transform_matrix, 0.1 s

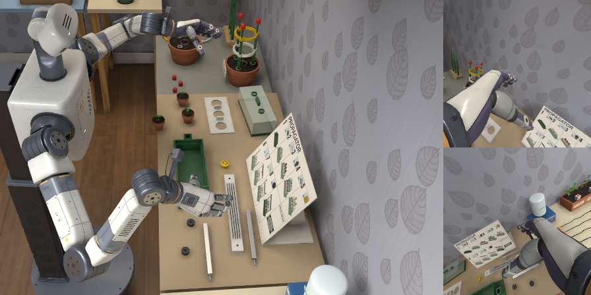R 543 -328 1244, 29 77 -57, 86 -47 -19, 96, tips 15 -12 123, 21 106 124, 4 106 125, -13 107 122, -28 104 102. L 516 323 1283, 78 -33 -53, -48 -86 -16, 96, tips 15 12 123, 21 -106 124, 4 -106 125, -13 -107 122, -28 -104 102. Camera 522 -1214 2295, 3 71 -71, 100 2 7
right matrix: 0.414 0.861 0.294 0.543 0.433 -0.470 0.769 -0.328 0.800 -0.191 -0.568 1.244; gripper: 0.096; thumb: 0.015 -0.012 0.123; index: 0.021 0.106 0.124; middle: 0.004 0.106 0.125; ring: -0.013 0.107 0.122; little: -0.028 0.104 0.102
left matrix: 0.403 -0.477 0.781 0.516 -0.377 -0.864 -0.333 0.323 0.834 -0.160 -0.528 1.283; gripper: 0.096; thumb: 0.015 0.012 0.123; index: 0.021 -0.106 0.124; middle: 0.004 -0.106 0.125; ring: -0.013 -0.107 0.122; little: -0.028 -0.104 0.102

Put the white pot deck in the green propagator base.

right matrix: 0.414 0.862 0.294 0.543 0.433 -0.470 0.769 -0.328 0.800 -0.191 -0.568 1.244
left matrix: 0.403 -0.477 0.781 0.516 -0.377 -0.864 -0.333 0.323 0.834 -0.161 -0.528 1.283; index: 0.019 -0.106 0.124; middle: 0.004 -0.091 0.125; ring: -0.013 -0.099 0.123; little: -0.028 -0.103 0.103
